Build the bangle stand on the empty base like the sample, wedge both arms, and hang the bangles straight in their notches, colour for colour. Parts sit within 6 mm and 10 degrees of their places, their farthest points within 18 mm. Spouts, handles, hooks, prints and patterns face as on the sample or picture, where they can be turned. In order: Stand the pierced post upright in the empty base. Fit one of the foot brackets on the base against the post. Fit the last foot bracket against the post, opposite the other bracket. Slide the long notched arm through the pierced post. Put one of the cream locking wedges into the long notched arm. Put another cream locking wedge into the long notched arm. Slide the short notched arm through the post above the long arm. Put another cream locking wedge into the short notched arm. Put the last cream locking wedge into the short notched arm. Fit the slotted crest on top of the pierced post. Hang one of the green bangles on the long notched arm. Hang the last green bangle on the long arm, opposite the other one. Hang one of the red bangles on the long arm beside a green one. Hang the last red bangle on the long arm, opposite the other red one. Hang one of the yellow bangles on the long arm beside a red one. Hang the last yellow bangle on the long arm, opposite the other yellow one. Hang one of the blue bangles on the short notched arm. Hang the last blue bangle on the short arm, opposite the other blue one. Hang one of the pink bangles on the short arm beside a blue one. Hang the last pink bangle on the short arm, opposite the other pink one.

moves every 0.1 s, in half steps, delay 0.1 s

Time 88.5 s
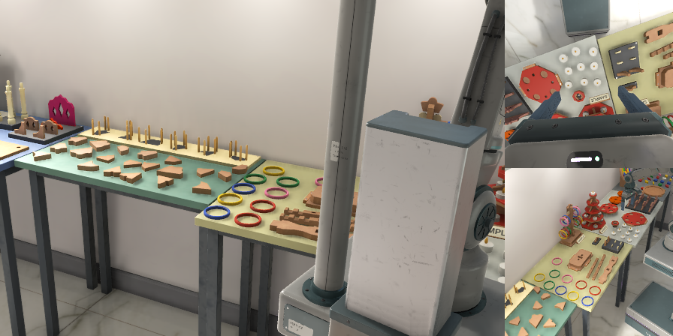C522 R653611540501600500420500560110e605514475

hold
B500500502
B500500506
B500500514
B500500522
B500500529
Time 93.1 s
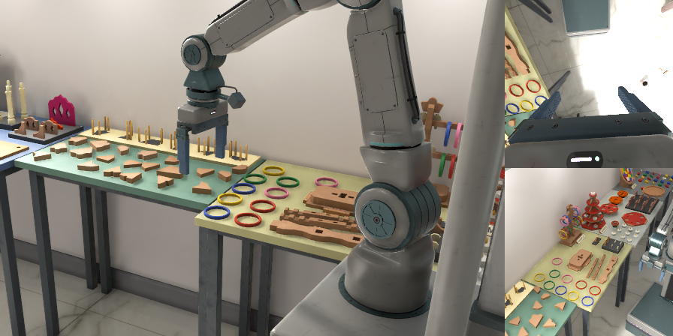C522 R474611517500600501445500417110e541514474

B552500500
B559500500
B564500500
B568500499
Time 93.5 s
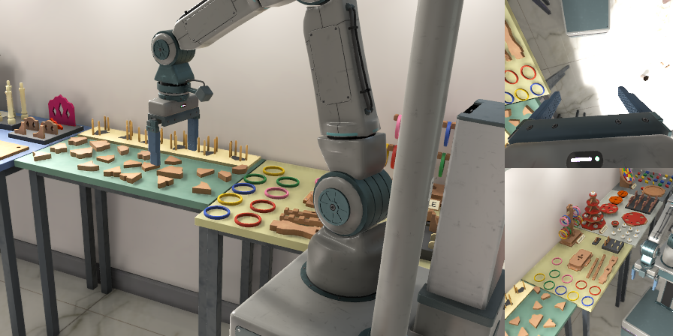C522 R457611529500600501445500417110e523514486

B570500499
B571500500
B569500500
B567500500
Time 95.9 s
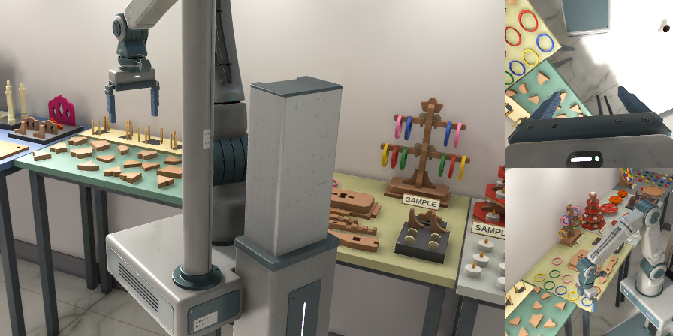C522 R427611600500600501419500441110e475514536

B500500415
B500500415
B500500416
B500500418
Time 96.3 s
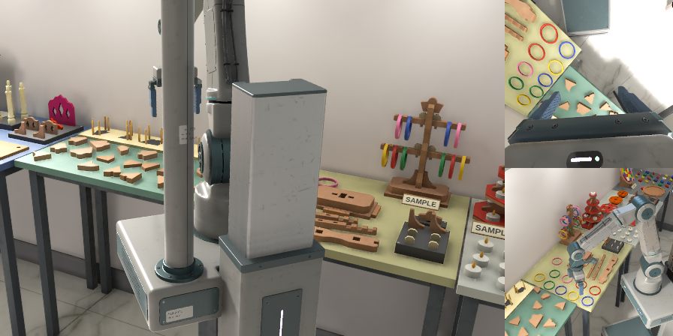C522 R454611613500600501407500463110e484514540

B500500421
B500500425
B500500431
B500500438
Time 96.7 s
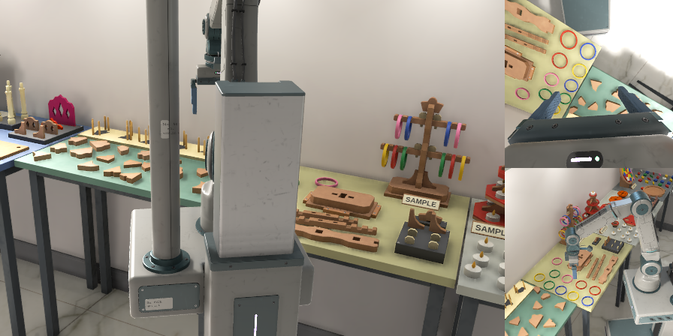C522 R481611620500600501401500485110e494514541

R498500500 B500500445
B500500452
B500500461
B500500470
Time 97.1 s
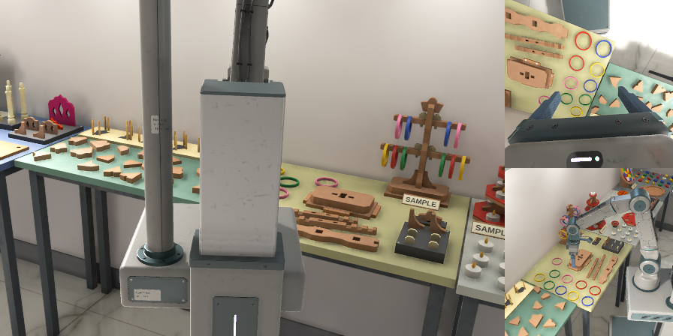C522 R501611621500600501400500502110e501514541

B500500480
R498500500 B500500489
hold
hold
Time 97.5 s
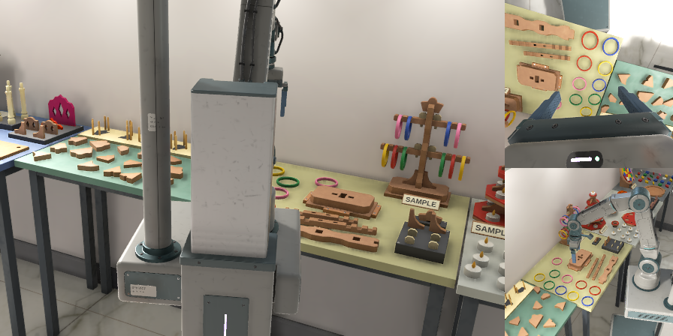C522 R509611620500600501400500508110e503514541

hold
hold
R507508492500508502500
R515516483502516504500
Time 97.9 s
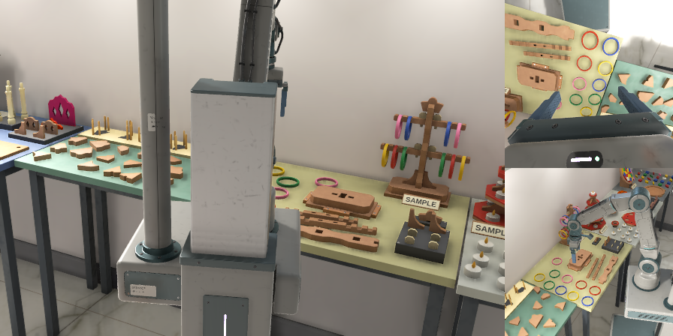C522 R509611620500600501400500509110e503514541

R528524474502524506500
R534530466501530508500
R539534461501534510500
R541536457501536510500
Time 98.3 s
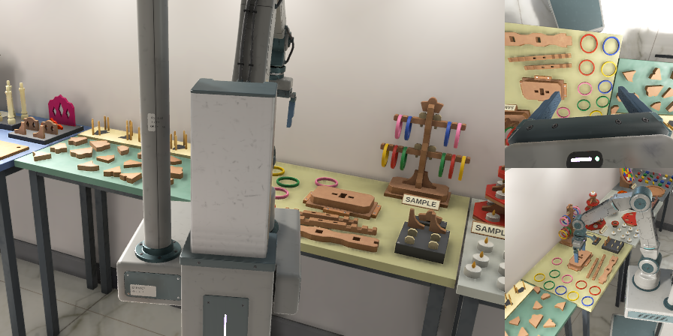C522 R515617614495600502404495527110e504514539

R543538455501538510500
R543540457499538510460
R543540457499536510460
R543542457499536510460
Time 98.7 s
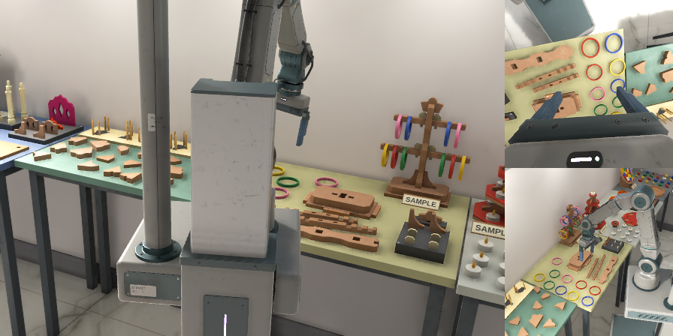C522 R524625605489599505416488552089e507513537

R543542457497536510477
R543542457497536512500
R541542457497534512500
R541542457495536512500
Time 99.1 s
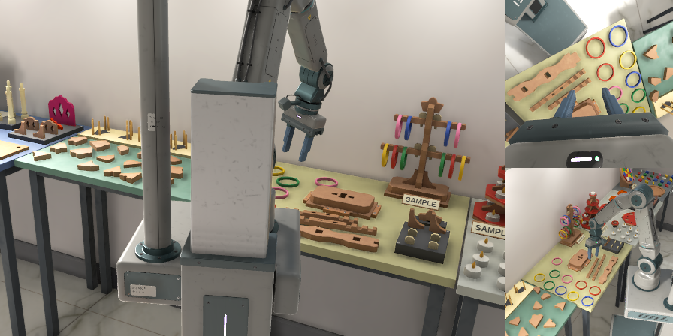C522 R533634596482598507433482572050e511514538

R539542459495536512500
R539542459495536512500
R539540459493534512500
R539538461493534512500
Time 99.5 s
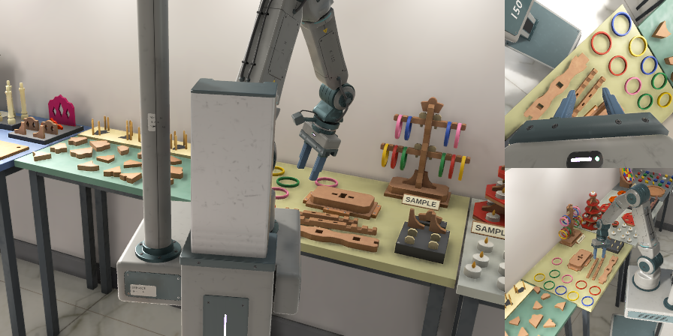C522 R542643587475596510456480588050e519517541

R539538463493534512500
R539536461493534512500
R537534462491534513500
R535532464491534513500
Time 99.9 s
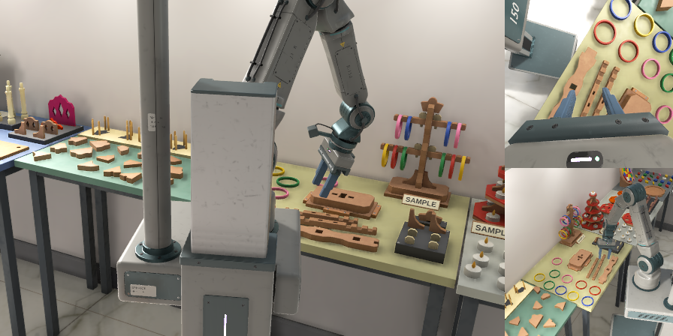C522 R550651579469594512481482597050e529521545

R534530466491534513500
R530530466491534513500
R526530472489534513500
R524530478489534513500
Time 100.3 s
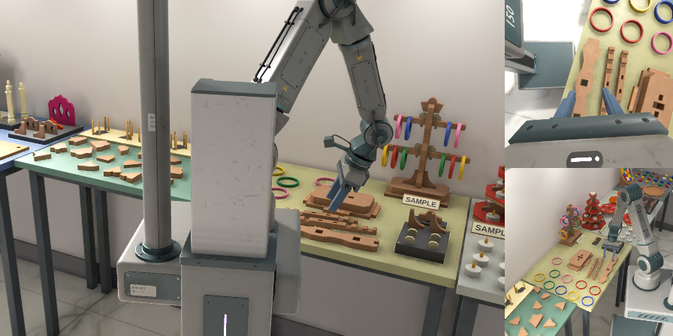C522 R557658571463592514507488599050e539526547

R517530483489532513500
R511532487489528513500
R504526494491522509500
R500518498496514506500
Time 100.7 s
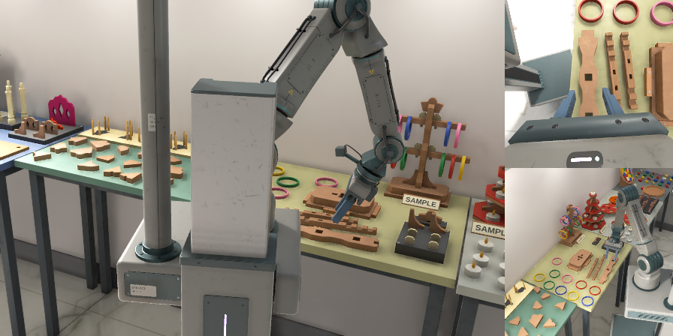C522 R560664568457589515530498595050e547532550

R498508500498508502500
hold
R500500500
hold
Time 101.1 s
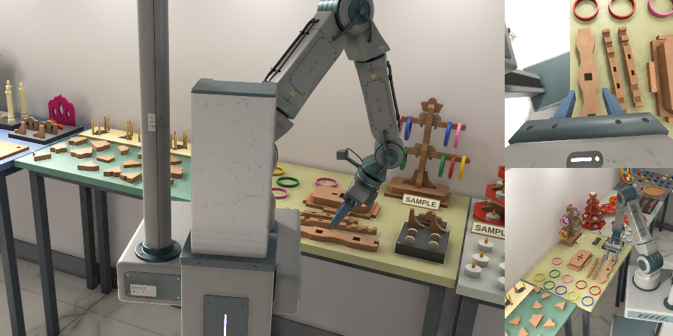C522 R560666568456588516535500594050e550534551

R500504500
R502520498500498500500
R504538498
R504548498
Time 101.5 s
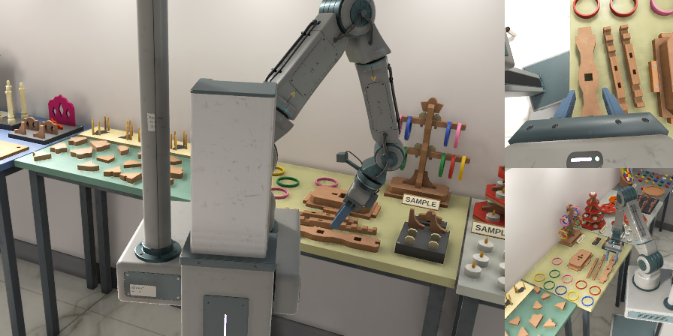C522 R561669568456589516534500594050e551535551

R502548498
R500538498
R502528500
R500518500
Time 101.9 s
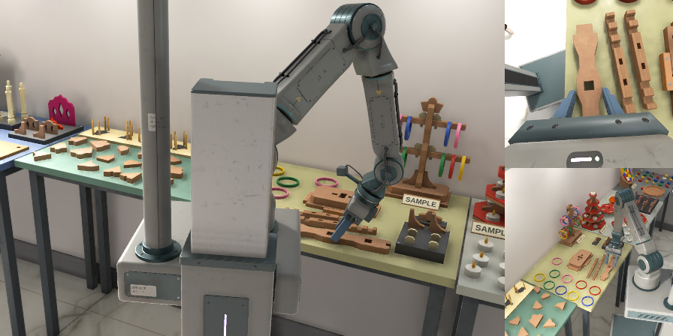C522 R561678568456588516534500594050e557542553

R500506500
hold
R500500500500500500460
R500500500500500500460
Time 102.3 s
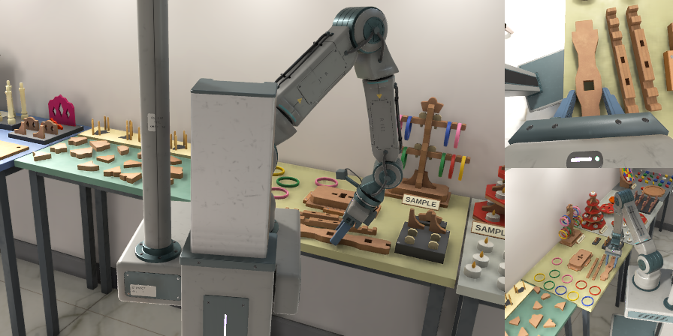C522 R561679568456588516534500594050e559544554

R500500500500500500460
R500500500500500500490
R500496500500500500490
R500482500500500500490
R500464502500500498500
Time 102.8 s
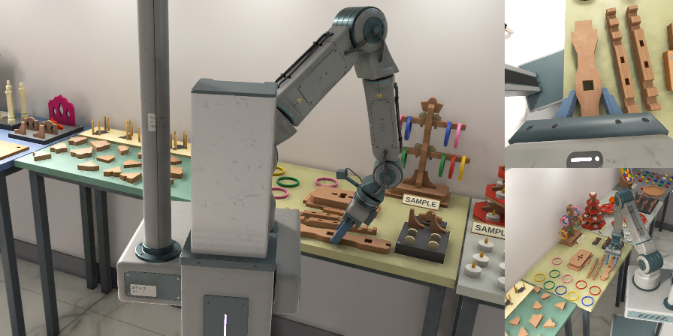C522 R561679568456588516534500594047e559544554

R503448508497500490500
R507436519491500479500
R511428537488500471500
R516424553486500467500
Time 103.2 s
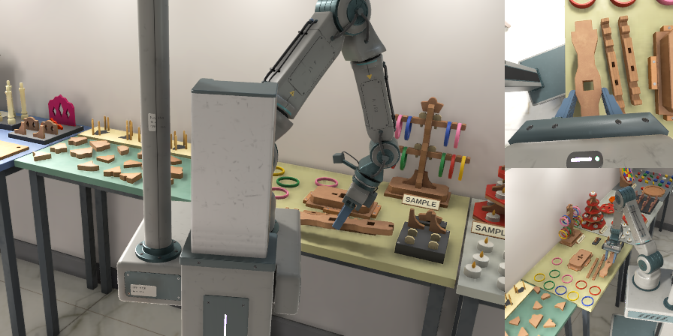C522 R562667570466593513534500594047e549535553

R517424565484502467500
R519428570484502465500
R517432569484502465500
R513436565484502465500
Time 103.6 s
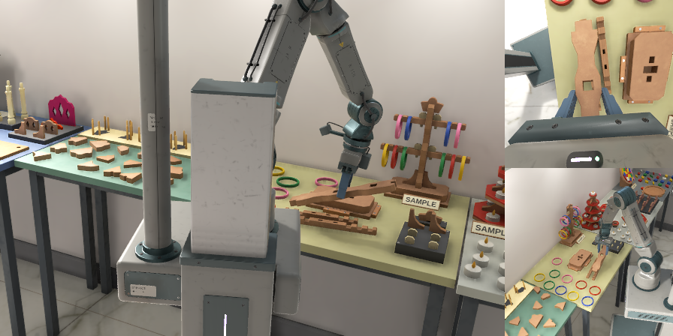C522 R566651584490600502535501594047e526525556

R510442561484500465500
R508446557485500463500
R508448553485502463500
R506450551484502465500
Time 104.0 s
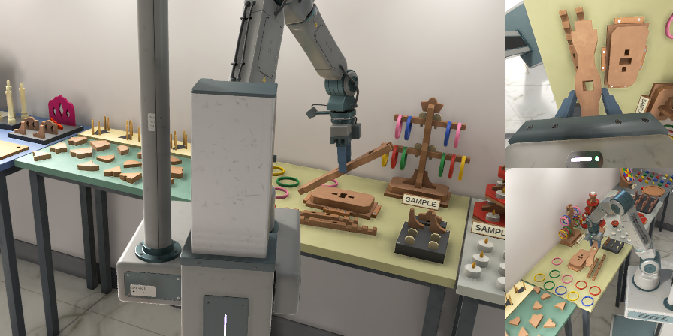C522 R568639596517598491537502593047e509523560

R507454549486502465500
R509456549487500463500
R509458547485500463500
R509460547485500463500
